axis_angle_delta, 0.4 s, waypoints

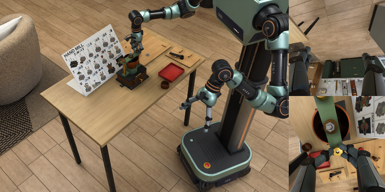R 440 -434 203, 0 0 -100, 25 -97 0, 13, tips 0 -16 145, 12 13 146, -12 16 146. L 469 333 411, 44 8 -89, -18 98 0, 126, tips 0 75 145, 12 -74 147, -12 -74 147. Base. Camera 937 993 1382, -24 -64 -73, -93 37 -2

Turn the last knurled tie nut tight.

right position: 0.2 -0.2 0.0; rotation: 0.00 0.00 -1.00 53.7; gripper: 0.0; thumb: 0.0 3.1 -1.8; index: 0.0 -2.3 -1.1; middle: 0.0 -2.6 -1.2
left position: 0.0 0.0 0.0; rotation: -0.42 0.91 0.01 0.1
base: 0.0 0.0 0.0
